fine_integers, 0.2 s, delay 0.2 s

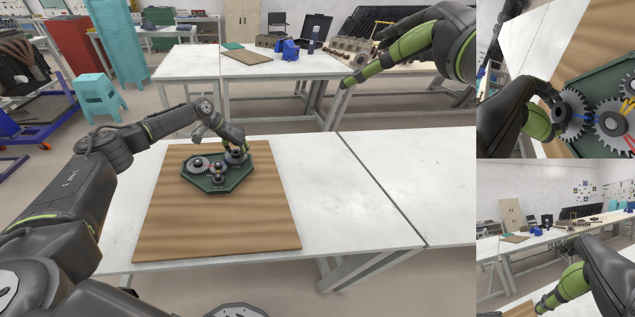R 478 -67 479, 57 58 -58, 82 -41 39, 96, tips 15 -12 123, 21 106 124, 4 106 125, -13 107 122, -28 104 102. L 613 211 84, 27 1 -96, -4 100 -1, 31, tips 16 -23 124, 25 -70 125, 6 -68 125, -10 -43 56, -22 -42 51. Base. Camera 103 28 565, 68 23 -69, 32 -95 0
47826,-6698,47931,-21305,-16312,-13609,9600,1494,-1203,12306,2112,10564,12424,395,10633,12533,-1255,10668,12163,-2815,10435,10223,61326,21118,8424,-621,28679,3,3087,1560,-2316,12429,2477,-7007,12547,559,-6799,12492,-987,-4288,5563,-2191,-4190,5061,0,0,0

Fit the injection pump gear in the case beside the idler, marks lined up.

47778,-6732,47948,-21307,-16319,-13608,9600,1492,-1200,12307,2113,10562,12425,393,10631,12533,-1256,10666,12164,-2816,10434,10224,61255,21116,8023,-620,28677,-6,1626,1865,-5879,11030,2130,-4875,11822,566,-5257,11843,-995,-4303,5528,-2132,-4110,5128,-8,-11,0
